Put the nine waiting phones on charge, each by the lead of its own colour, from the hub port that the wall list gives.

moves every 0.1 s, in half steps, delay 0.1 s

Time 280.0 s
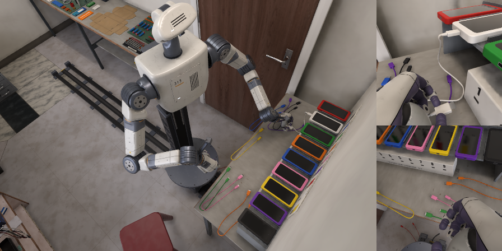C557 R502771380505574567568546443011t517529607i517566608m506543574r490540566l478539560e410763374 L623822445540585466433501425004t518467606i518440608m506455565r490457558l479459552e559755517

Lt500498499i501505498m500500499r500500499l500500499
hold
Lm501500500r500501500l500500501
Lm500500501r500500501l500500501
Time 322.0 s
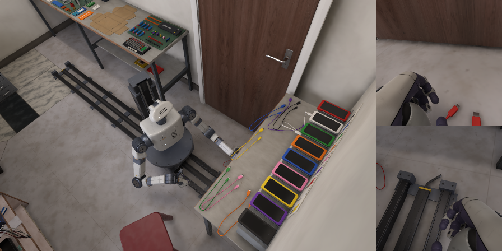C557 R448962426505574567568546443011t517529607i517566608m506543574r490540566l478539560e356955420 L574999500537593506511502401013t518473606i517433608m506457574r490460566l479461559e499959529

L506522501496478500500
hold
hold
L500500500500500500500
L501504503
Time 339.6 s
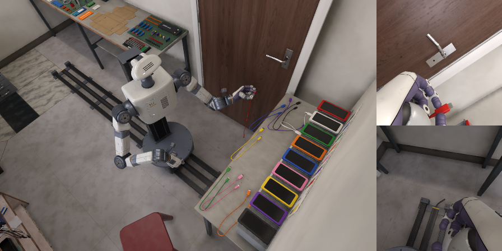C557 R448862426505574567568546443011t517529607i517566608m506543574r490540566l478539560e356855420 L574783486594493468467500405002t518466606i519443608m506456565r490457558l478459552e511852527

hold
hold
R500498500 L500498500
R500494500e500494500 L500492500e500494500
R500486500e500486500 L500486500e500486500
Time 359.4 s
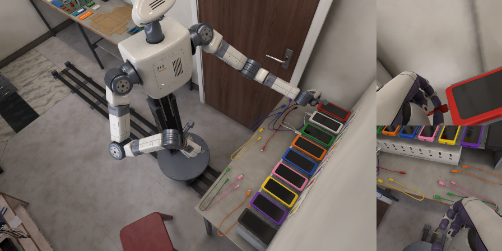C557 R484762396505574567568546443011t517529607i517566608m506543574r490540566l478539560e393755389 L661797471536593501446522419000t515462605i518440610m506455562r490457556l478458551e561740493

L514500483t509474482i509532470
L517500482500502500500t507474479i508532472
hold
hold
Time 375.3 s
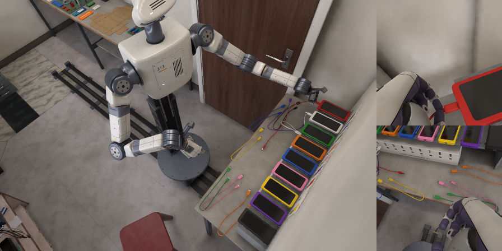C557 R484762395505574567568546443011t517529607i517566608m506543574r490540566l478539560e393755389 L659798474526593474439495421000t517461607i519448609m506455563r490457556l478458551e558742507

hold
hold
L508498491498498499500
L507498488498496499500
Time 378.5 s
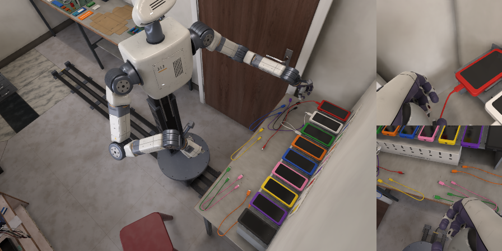C557 R484762395505574567568546443011t517529607i517566608m506543574r490540566l478539560e393755389 L641784472519592466418496443015t517474606i517432608m506456574r490460566l478461560e550742529

L439502446498540499500e484494532
L438500448497540498500e485494526
L438500448497540498500e488494525
L439500449497540498500e493492521
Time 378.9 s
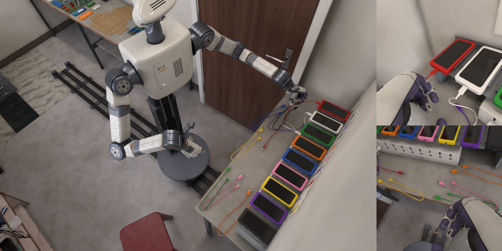C557 R484762395505574567568546443011t517529607i517566608m506543574r490540566l478539560e393755389 L628784461510591461405497468015t517474606i517432608m506456574r490460566l478461560e547741536

L439502446497540498500e496490519
L439502446497538498500e501488514
L439502446498538499500e505488512
L439502449498538499500
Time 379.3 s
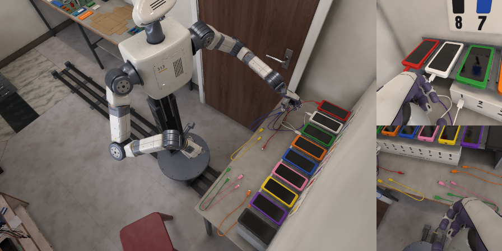C557 R484762395505574567568546443011t517529607i517566608m506543574r490540566l478539560e393755389 L613785448499591458400498499015t517474606i517432608m506456574r490460566l478461560e546739540

L439500446496540500500
L440500447496540500500
L440500447497540498500
L440500447498540499500
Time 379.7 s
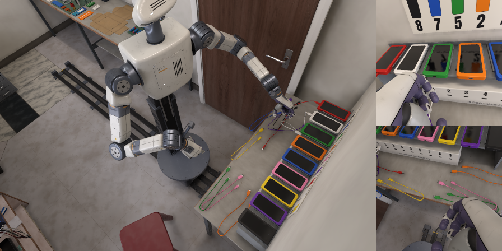C557 R484762395505574567568546443011t517529607i517566608m506543574r490540566l478539560e393755389 L602785439489590458403499524015t517474606i517432608m506456574r490460566l478461560e547737541

L437504445497540501500
L440512447497538501500
L443532451497536501500
L460564465497526501500
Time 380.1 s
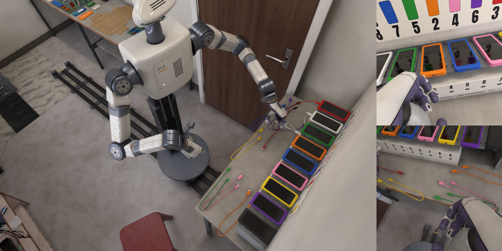C557 R484762395505574567568546443011t517529607i517566608m506543574r490540566l478539560e393755389 L587788426476589462415500553015t517474606i517432608m506456574r490460566l478461560e552736536

L477594480497514501500
L491610492
L497612498
L500600500500500500500
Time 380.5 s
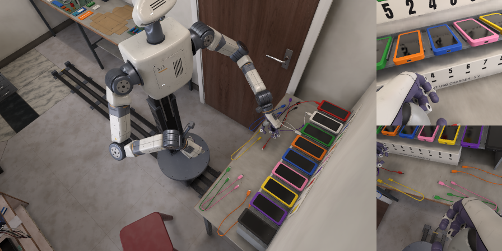C557 R484762395505574567568546443011t517529607i517566608m506543574r490540566l478539560e393755389 L584806424473589463419500558015t517474606i517432608m506456574r490460566l478461560e549741532

L502578501
L502546501
hold
hold
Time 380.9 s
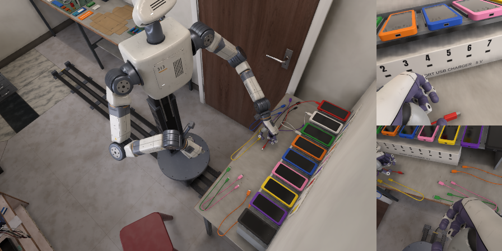C557 R484762395505574567568546443011t517529607i517566608m506543574r490540566l478539560e393755389 L584820424473589463419500558015t517474606i517432608m506456574r490460566l478461560e547746526

hold
hold
L500526484500502500500
L499550469500506500500
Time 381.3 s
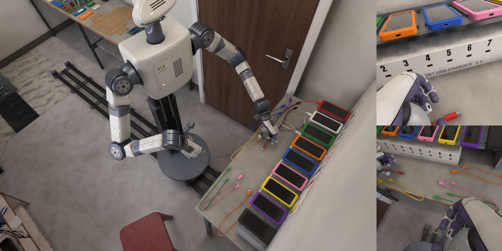C557 R484762395505574567568546443011t517529607i517566608m506543574r490540566l478539560e393755389 L584821423473589463419500559015t517474606i517432608m506456574r490460566l478461560e547747525

L499554469
L501542482
L502526492
L507508495
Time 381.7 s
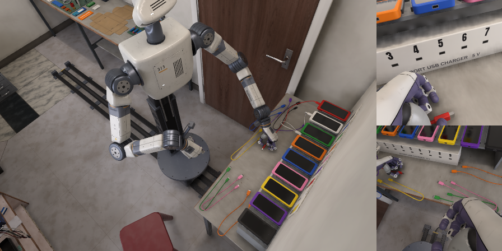C557 R485762395505574567568547443011t517529607i517566608m506543574r490540566l478539560e393755389 L584830418472589464420500560015t517474606i517432608m506456574r490460566l478461560e547749518

L511500493
L512498491
L512500491
L511498493
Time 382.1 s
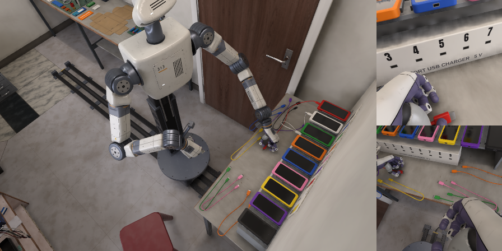C557 R484762395505574567568546443011t517529607i517566608m506543574r490540566l478539560e393755389 L586831417472589463420500560015t517474606i517432608m506456574r490460566l478461560e549749515

L506492497
L500490504
L494490510
L492490514
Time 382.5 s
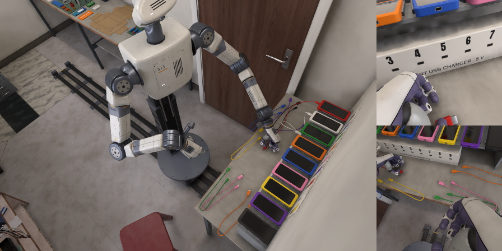C557 R484762395505574567568546443011t517529607i517566608m506543574r490540566l478539560e393755389 L587829417473589463420500560015t517474606i517432608m506456574r490460566l478461560e550748514

L494494510
hold
hold
hold
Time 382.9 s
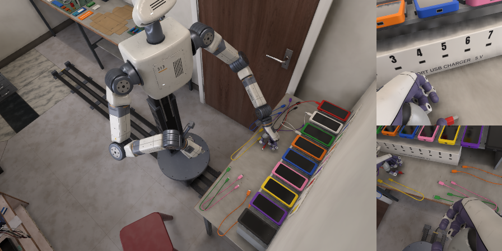C557 R484762395505574567568546443011t517529607i517566608m506543574r490540566l478539560e393755389 L586828418473589463420500560015t517474606i517432608m506456574r490460566l478461560e549748517

L484500507500502500500
L473502515
L476512514500502500500
L487518506
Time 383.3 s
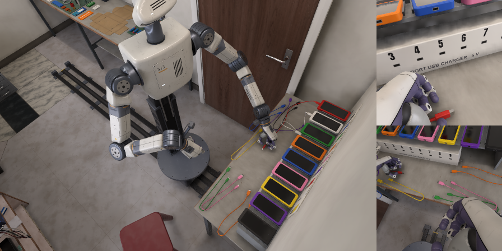C557 R484762395505574567568546443011t517529607i517566608m506543574r490540566l478539560e393755389 L582828420472589464421500561015t517474606i517432608m506456574r490460566l478461560e547748519

L491514504
L491506504
L491502508
L490500510
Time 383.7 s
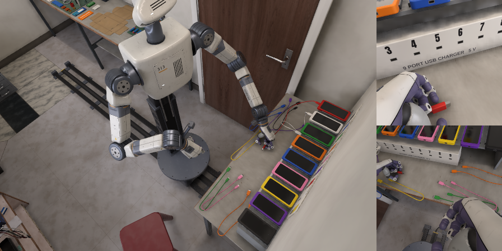C557 R484762395505574567568547443011t517529607i517566608m506543574r490540566l478539560e393755389 L580831421472589464421500561015t517474606i517432608m506456574r490460566l478461560e545749521

L487498511
L487500511
L492500507
L495498504
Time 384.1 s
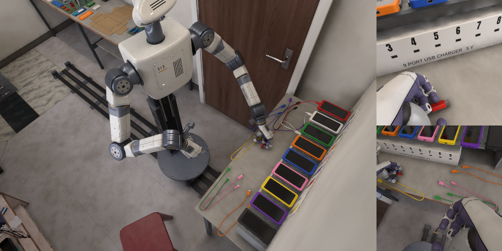C557 R484762395505574567568546443011t517529607i517566608m506543574r490540566l478539560e393755389 L578831423472589464421500561015t517474606i517432608m506456574r490460566l478461560e544750523

L500492500
L507488500
L519484495
L526486492
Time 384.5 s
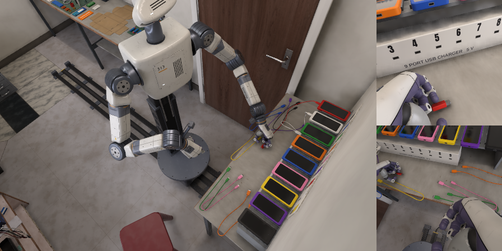C557 R484762395505574567568546443011t517529607i517566608m506543574r490540566l478539560e393755389 L579829424472589464421500561015t517474606i517432608m506456574r490460566l478461560e544749524

L518490492
hold
hold
L500500500
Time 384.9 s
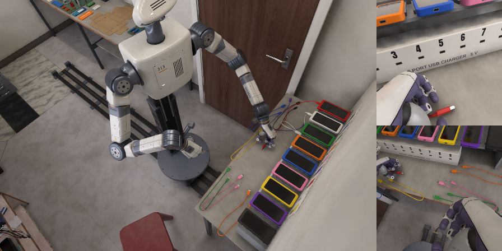C557 R484762395505574567568547443011t517529607i517566608m506543574r490540566l478539560e393755389 L582827422472589464421500561015t517474606i517432608m506456574r490460566l478461560e547748522

hold
hold
hold
R500504500
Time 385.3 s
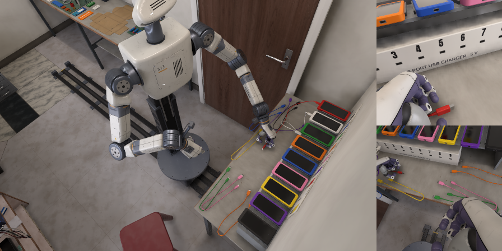C557 R484762395505574567568546443011t517529607i517566608m506543574r490540566l478539560e393755389 L582827422472589464421500561015t517474606i517432608m506456574r490460566l478461560e547748522

R500510500e500510500 Le509502505
R500518500e500520500 Le508510509
R500526500e501528498 L500498500e504518514
R500530500e500532500 Le503524515
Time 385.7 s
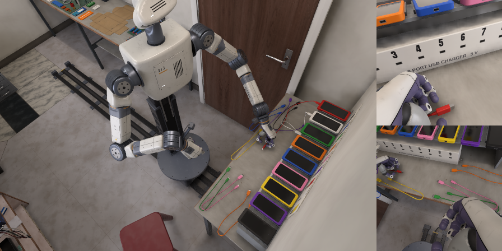C557 R484765395505574567568546443011t517529607i517566608m506543574r490540566l478539560e393757389 L582827422472589464421500561015t517474606i517432608m506456574r490460566l478461560e548749523

R500536500e500536500 Le504526516
R500538500e501540498 Le504528516
R500540500e501542498 Le504530516
R500540500e501542498 Le507530516
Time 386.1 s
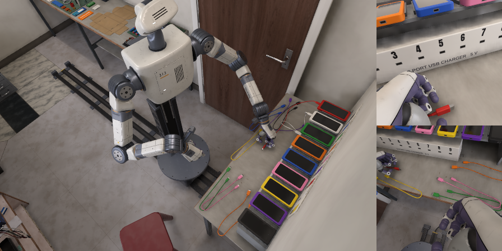C557 R484773395505574567568547443011t517529607i517566608m506543574r490540566l478539560e393764389 L582827422472589464421500561015t517474606i517432608m506456574r490460566l478461560e548754526

R500540500e500542500 Le508528514
R500540500e500540500 Le509526512
R500536500e500536500 Le507524511
R500530500e500532500 Le507520508
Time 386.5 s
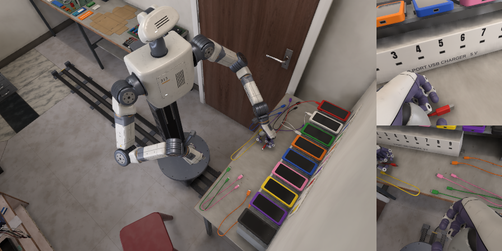C557 R484781395505574567568546443011t517529607i517566608m506543574r490540566l478539560e393773389 L582827422472589464421500561015t517474606i517432608m506456574r490460566l478461560e550760529

R500524500e500524500 L500502500e506516506
R500518500e500518500 Le504512505
R500512500
R500504500
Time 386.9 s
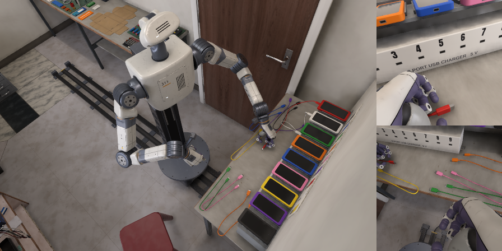C557 R484786395505574567568546443011t517529607i517566608m506543574r490540566l478539560e393779389 L582827422472589464421500561015t517474606i517432608m506456574r490460566l478461560e551764531

hold
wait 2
Rt510505502i499508504m500500502r500500501
Rt533521500i499530510m499507526r500499513l500499503
Rt545539490i501559501m497546551r497523546l498504524
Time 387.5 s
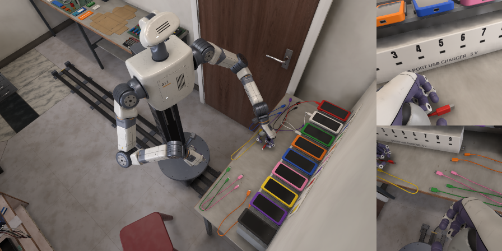C557 R484786395505574567568546443011t519529607i517567609m506543575r490540566l478539560e393779389 L582827422472589464421500561015t517474606i517432608m506456574r490460566l478461560e551764531

Rt537552476i508563487m499599531r493573548l489536544
Rt511554467i510544481m500600500r493603514l485575528
Rt491540475i508517489m499558481r496576490l484575502
Rt492520485i504506494m499515489l488544484
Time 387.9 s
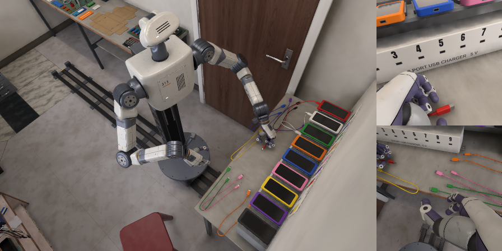C557 R484786395505574567568546443037t569582588i523636604m505632619r484607620l473575605e393779389 L582827422472589464421500561015t517474606i517432608m506456574r490460566l478461560e551764531

Rt496504497i502499501m499495504r500504497
Rt497493509i502491508m500452519r501482510l500496503
Rt490486516i502477518m501405498r504429513l505460515
Rt480481517i502474518m501406457r507402476l514425495
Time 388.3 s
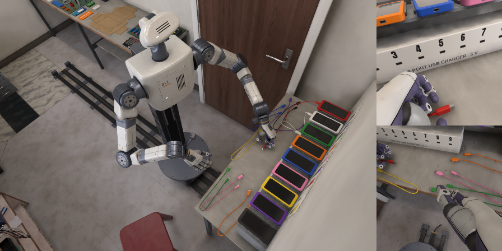C557 R484786395505574567568546443021t559600577i527638603m504633618r483634607l461617590e393779389 L582827422472589464421500561015t517474606i517432608m506456574r490460566l478461560e551764531

Rt477484511i501481512m500445442r506425444l515429463
Rt485491504i500489505m500485461r503470444l519465452
Rt493497501m500499487l507494472
Rt499497500m500500493r500501493l500500491
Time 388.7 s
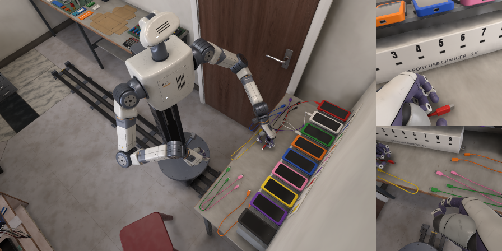C557 R484786395505574567568546443000t535581594i529612621m505540571r490536566l479537566e393779389 L582827422472589464421500561015t517474606i517432608m506456574r490460566l478461560e551764531

R504502500t500498501m500501495l500500497
R533514510493494496500t500498500r500501499l500500498
R570526522486490492500t500499500l500500498
R594536529483486490500t499499500
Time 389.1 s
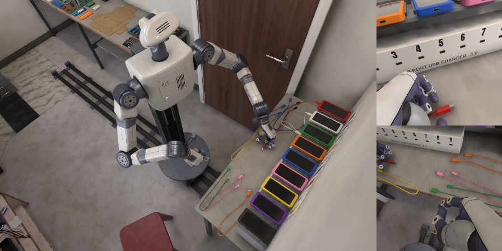C557 R487787396505575566569545444000t534579594i529610621m505540564r490538559l478537556e395779389 L582827422472589464421500561015t517474606i517432608m506456574r490460566l478461560e551764531

R600538530481486489500t499500500
R602538531481486489500
R602538531482486487500
R602540531480486486500e569498505
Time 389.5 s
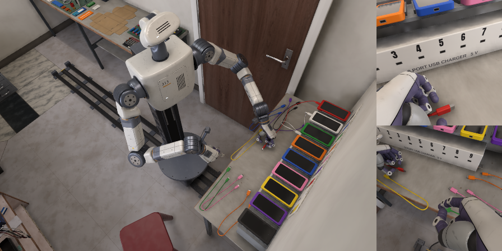C557 R507795402504582556578533446000t533578594i529610621m505540564r490538559l478537555e410782391 L582827422472589464421500561015t517474606i517432608m506456574r490460566l478461560e551764531

R602540531480486486500e567488492
R601540528479486488500e570488499
R603540529481486489500
R602538531482486487500
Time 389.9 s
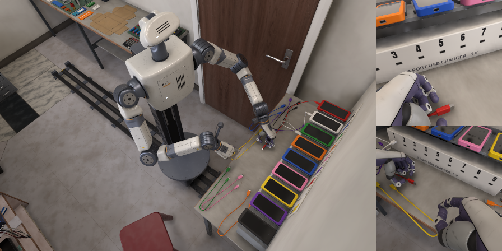C557 R528804408506589545586519452000t533578594i529610621m505540564r490538559l478537555e424780391 L582827422472589464421500561015t517474606i517432608m506456574r490460566l478461560e551764531

R602540531480486486500
R598544531482486487500e573480517
R595550536484486488500e576464500
R574560536489492491500e566460489
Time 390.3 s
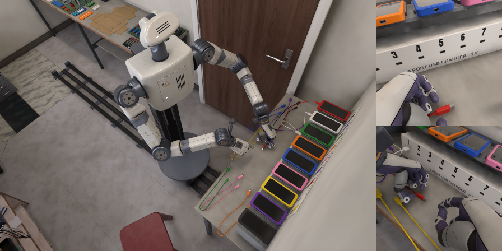C557 R549812414509594534592506460000t533578594i529610621m505540564r490538558l478537555e441777396 L582827422472589464421500561015t517474606i517432608m506456574r490460566l478461560e551764531

R554572535492496493500e556464495
R531566527e538476501
R519550520e529482505
R512528507e521484500
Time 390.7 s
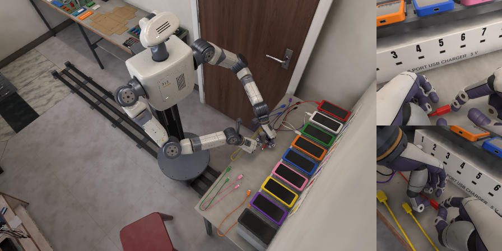C557 R561825421511595529593500465000t533578594i529610621m505540564r490538558l478537555e453770396 L582827422472589464421500561015t517474606i517432608m506456574r490460566l478461560e551764531

R511510497e517484494
R511502488e517484491
R511500488e516484493
R513500489e517484494
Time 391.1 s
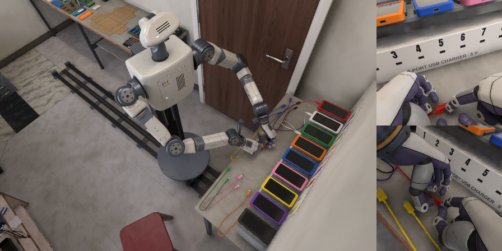C557 R564829421511595529593500464000t533578594i529610621m505540564r490538558l478537555e457766395 L582827422472589464421500561015t517474606i517432608m506456574r490460566l478461560e551764531

R512500491e516484496
R513500489e515486497
R512500491
R508500493
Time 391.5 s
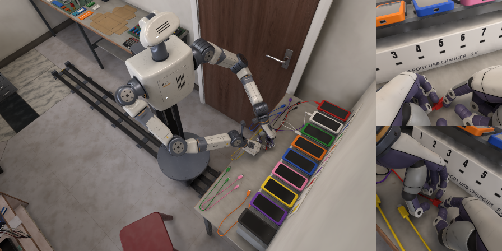C557 R566829419511595529593500464000t533578594i529610621m505540564r490538558l478537555e460763394 L582827422472589464421500561015t517474606i517432608m506456574r490460566l478461560e551764531

hold
hold
hold
R499492502 L515494497504486498500
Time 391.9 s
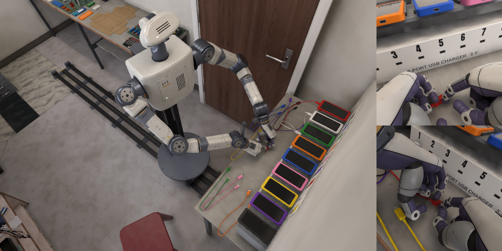C557 R568829418511595529593500464000t533578594i529610621m505540564r490538558l478537555e461763394 L582827422472589464421500561015t517474606i517432608m506456574r490460566l478461560e551764531

R500486504e503490488 L534486494509472496500
R504486500e510484487 L541482493512466495500
R507492495e512482491 L541484493511466493500
R507498495 L525490496507478495500
